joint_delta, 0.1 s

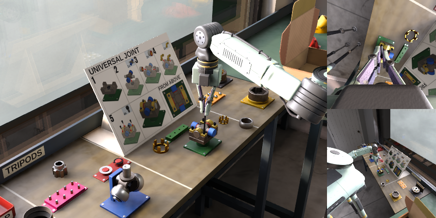R joints -77 114 68 110 -121 -100 -125, 617 102 174, 0 0 -100, 100 -9 0, 4. Torso joints 619. Base. Camera 497 1368 876, 17 -86 -49, -98 -20 0

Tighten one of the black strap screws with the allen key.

R498500501503500503392496
